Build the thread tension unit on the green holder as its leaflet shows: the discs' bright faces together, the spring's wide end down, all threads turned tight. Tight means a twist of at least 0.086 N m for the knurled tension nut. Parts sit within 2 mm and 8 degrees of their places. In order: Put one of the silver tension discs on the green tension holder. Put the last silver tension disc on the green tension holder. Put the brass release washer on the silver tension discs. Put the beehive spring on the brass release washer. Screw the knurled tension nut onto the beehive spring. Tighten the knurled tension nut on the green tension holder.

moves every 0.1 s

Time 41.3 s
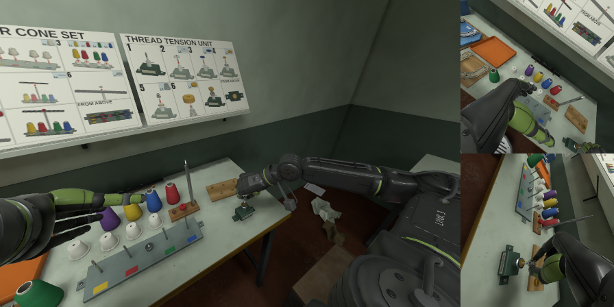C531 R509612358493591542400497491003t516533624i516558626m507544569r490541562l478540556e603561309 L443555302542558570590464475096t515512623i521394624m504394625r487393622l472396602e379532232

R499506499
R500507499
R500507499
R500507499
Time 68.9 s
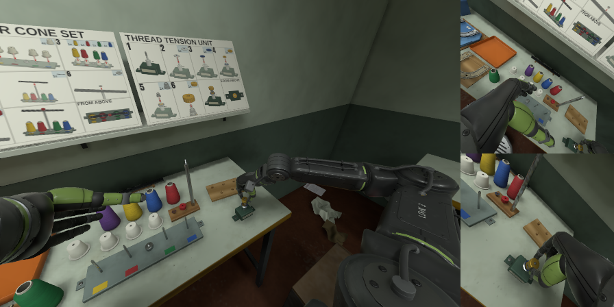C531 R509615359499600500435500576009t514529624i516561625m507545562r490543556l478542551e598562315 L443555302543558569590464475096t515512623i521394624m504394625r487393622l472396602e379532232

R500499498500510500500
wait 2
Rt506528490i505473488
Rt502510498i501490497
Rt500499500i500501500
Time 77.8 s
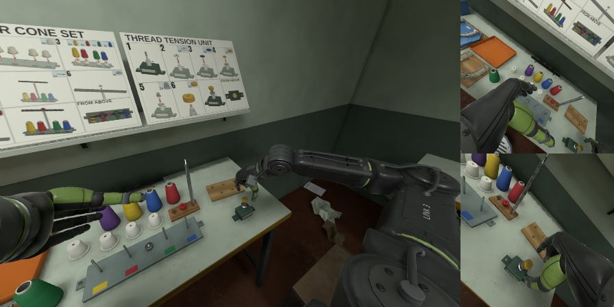C531 R509605358503600505429499570037t514511625i515583626m506543574r490540566l478539559e599561315 L443555302543558569590464475096t515512623i521394624m504394625r487393622l472396602e379532232

R504466480509487493500
R505467477509486493500
R505472477508486493500
R505478479508487493500
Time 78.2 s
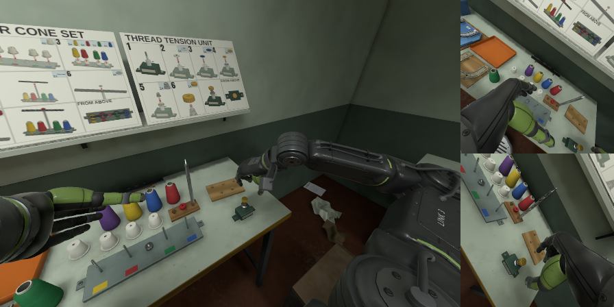C531 R512591349511597520416498554037t514511625i515583626m506543574r490540566l478539559e601559312 L443555302543558570590464475096t515512623i521394624m504394625r487393622l472396602e379532232

R504484483508489494500
R502489488505491496500
R500494493503495498500
R500498497501498499500
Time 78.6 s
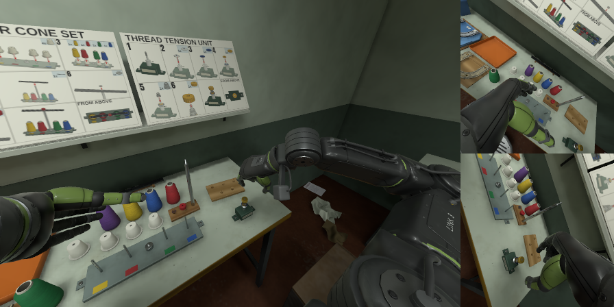C531 R513586345514594531409499542037t515511625i515583626m506543574r490540566l478539559e602559311 L443555302542558570590464475096t515512623i521394624m504394625r487393622l472396602e379532232

hold
hold
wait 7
R499498499
hold
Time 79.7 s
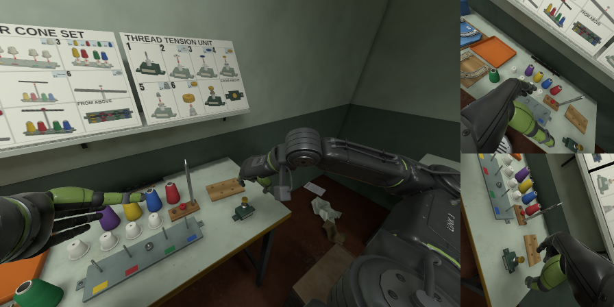C531 R513586344514594531409500541037t515511625i515583626m506543574r490540566l478539559e602559310 L443555302542558570590464475096t515512623i521394624m504394625r487393622l472396602e379532232

hold
hold
hold
hold
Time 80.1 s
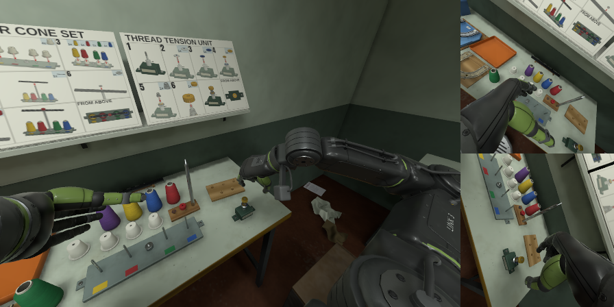C531 R513586344514594531409500541037t515511625i515583626m506543574r490540566l478539559e602559310 L443555302542558570590464475096t515512623i521394624m504394625r487393622l472396602e379532232

done
